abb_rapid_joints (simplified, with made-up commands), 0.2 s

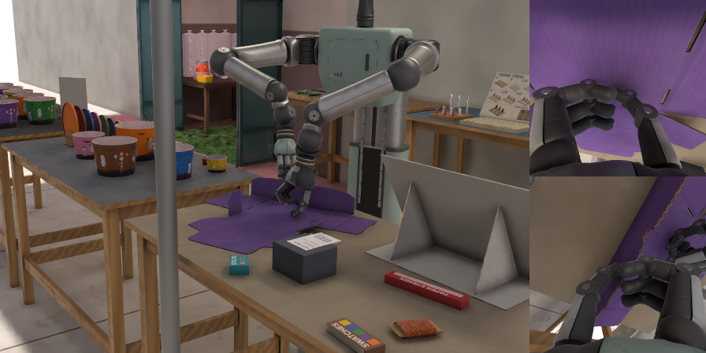R joints 85 32 -108 118 -56 -28 128, 468 -45 68, 28 24 -93, 71 60 37, 0, tips 0 -3 146, 23 11 108, 0 12 108, -23 11 108. L joints 87 19 -114 82 -54 -5 64, 591 70 19, 16 -12 -98, -1 99 -12, 0, tips 0 -2 144, 23 -11 108, 0 -11 108, -23 -11 108. Torso joints 784. Base. Camera 2153 1114 625, -78 -58 -25, -60 80 1
T_ROB_R: MoveAbsJ [85.1,31.7,-108.2,117.6,-55.7,-27.5,127.8], v10, fine, tool0;
T_ROB_R: g_MoveTo 0.0;
T_ROB_R: Set_thumb [0.0,-2.8,146.3];
T_ROB_R: Set_index [23.0,10.9,108.4];
T_ROB_R: Set_middle [0.0,11.5,108.1];
T_ROB_R: Set_ring [-23.0,10.9,108.4];
T_ROB_L: MoveAbsJ [86.5,19.3,-114.2,82.2,-54.2,-5.0,64.1], v10, fine, tool0;
T_ROB_L: g_MoveTo 0.0;
T_ROB_L: Set_thumb [0.0,-1.6,143.7];
T_ROB_L: Set_index [23.0,-11.4,108.1];
T_ROB_L: Set_middle [0.0,-11.2,108.4];
T_ROB_L: Set_ring [-23.0,-11.4,108.1];
Set_torso [784.3];
Set_base [0.0,0.0,0.0];

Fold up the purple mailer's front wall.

T_ROB_R: MoveAbsJ [85.6,31.3,-108.5,113.1,-54.1,-25.0,125.1], v150, fine, tool0;
T_ROB_R: Set_thumb [0.0,2.2,143.9];
T_ROB_R: Set_index [23.0,11.0,108.4];
T_ROB_R: Set_middle [0.0,11.7,108.4];
T_ROB_R: Set_ring [-23.0,11.0,108.4];
T_ROB_L: MoveAbsJ [85.4,18.7,-115.0,81.1,-53.9,-5.0,63.6], v50, fine, tool0;
T_ROB_L: g_MoveTo 12.6;
T_ROB_L: Set_thumb [0.0,18.9,151.7];
T_ROB_L: Set_index [23.0,-11.5,108.0];
T_ROB_L: Set_middle [0.0,-11.9,108.3];
T_ROB_L: Set_ring [-23.0,-11.5,108.0];
